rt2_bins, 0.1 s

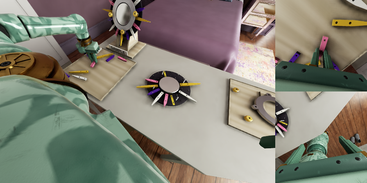R 384 -155 256, 0 0 -100, 0 -100 0, 110. L 329 627 27, -1 0 -100, -64 77 0, 13. Base. Head 48 57. Camera 192 52 456, 36 40 -84, 74 -67 0

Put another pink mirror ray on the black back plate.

0 128 128 128 128 128 128 0 131 124 139 128 128 127 254 128 128 128 128 128
